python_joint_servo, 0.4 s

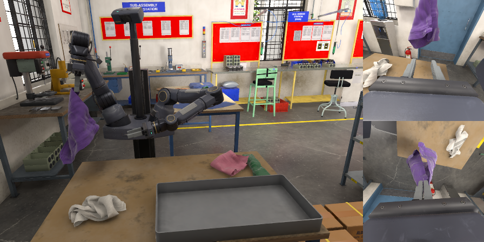R joints -15 15 6 74 147 -96 90, 461 -233 472, 11 -20 -97, 95 31 4, 2. L joints 48 68 58 114 23 21 -120, 440 -13 226, 14 -97 -17, -99 -14 0, 40. Torso joints 580. Base. Camera 1581 164 665, -95 7 -32, 9 100 -3
right.servo_j([-0.268, 0.255, 0.105, 1.298, 2.558, -1.670, 1.572])
right.gripper.move(0.002)
left.servo_j([0.838, 1.185, 1.014, 1.998, 0.399, 0.368, -2.090])
left.gripper.move(0.040)
torso.move(0.580)
base.move(0.000, 0.000, 0.000)

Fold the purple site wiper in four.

right.servo_j([-0.276, 0.259, 0.071, 1.283, 2.574, -1.649, 1.845])
right.gripper.move(0.000)
left.servo_j([0.850, 1.258, 1.066, 2.053, 0.412, 0.219, -2.121])
